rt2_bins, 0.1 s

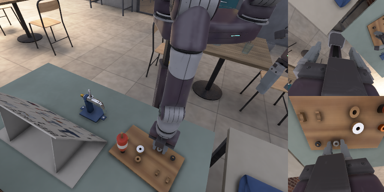R 431 -253 35, 0 0 -100, -57 -82 0, 29. L 406 84 309, 0 0 -100, 0 -100 0, 94. Base. Camera 689 -393 583, -70 15 -70, 14 99 7

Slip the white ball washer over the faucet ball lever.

0 128 128 127 128 128 128 176 128 128 128 128 128 128 0 128 128 128
